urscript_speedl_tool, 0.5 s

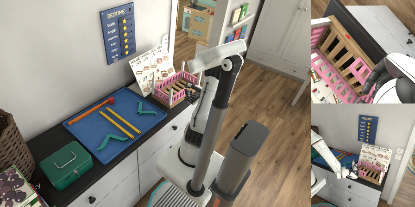R 219 921 1202, -80 -3 60, 10 98 17, 5, tips 25 48 154, 25 86 156, 9 62 105, -14 57 94, -31 56 84. Base. Camera 1086, 1 67 75, 100 -2 0

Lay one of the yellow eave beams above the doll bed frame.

speedl(in_tool([-0.014, -0.051, 0.018, 0.20, -0.27, -0.31]), a=5)
rq_move(245)
set_thumb([0.000, 0.000, 0.000])
set_index([0.000, 0.000, 0.000])
set_middle([0.000, 0.000, 0.000])
set_ring([0.000, 0.000, 0.000])
set_little([0.000, 0.000, 0.000])
set_base([0.000, 0.000, 0.000])
